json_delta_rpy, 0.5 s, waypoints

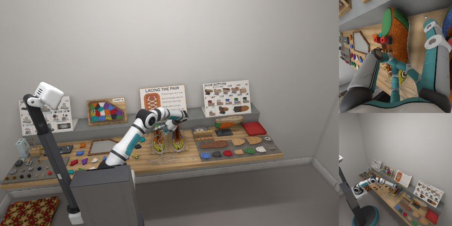R 627 -334 133, 37 57 -73, -70 -35 -62, 0, tips 0 -7 133, 91 -29 144, 5 6 133, -6 7 134, -92 -30 144. Base. Camera -833 -279 1203, 85 -6 -53, -10 -99 -5

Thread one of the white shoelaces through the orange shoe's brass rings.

{"arm": {"position": {"x": 4.1, "y": -9.3, "z": 107.7}, "rotation": {"roll": -25.3, "pitch": 3.6, "yaw": 2.1}, "thumb": {"thumb_x": 0.0, "thumb_y": 6.0, "thumb_z": -4.5}, "index": {"index_x": -2.1, "index_y": 0.4, "index_z": 1.2}, "middle": {"middle_x": -4.7, "middle_y": -4.5, "middle_z": -4.0}, "ring": {"ring_x": 4.7, "ring_y": -6.2, "ring_z": -5.3}, "little": {"little_x": 0.7, "little_y": -0.1, "little_z": 0.3}}}
